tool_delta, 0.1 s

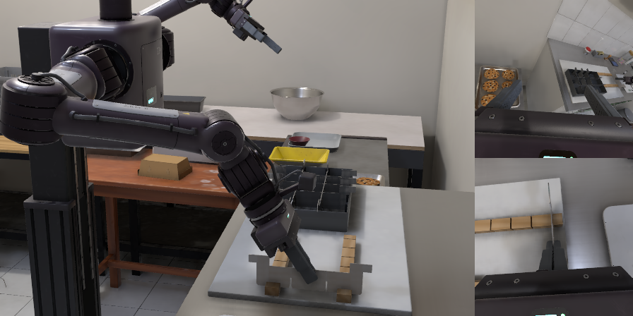R 122 505 1005, 54 83 -10, -20 0 -98, 1. L 92 230 1925, 64 50 -58, -45 -38 -81, 110. Base. Camera 554, 0 29 96, 100 0 0

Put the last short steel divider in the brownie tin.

R516496475500500500499 L500500500 B500500500
